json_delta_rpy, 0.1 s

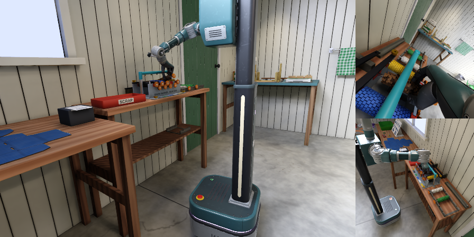R 524 -224 949, 11 -12 -99, -13 -99 11, 33, tips 16 24 124, 23 72 125, 6 73 125, -10 43 56, -22 42 51. Base. Camera -283 1073 1015, 47 -85 -25, -88 -48 -4

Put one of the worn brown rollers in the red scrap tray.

{"arm": {"position": {"x": -14.0, "y": 1.8, "z": 2.8}, "rotation": {"roll": -0.2, "pitch": -1.1, "yaw": 0.5}, "grip": 0.19, "thumb": {"thumb_x": 0.0, "thumb_y": -0.8, "thumb_z": 1.0}}}
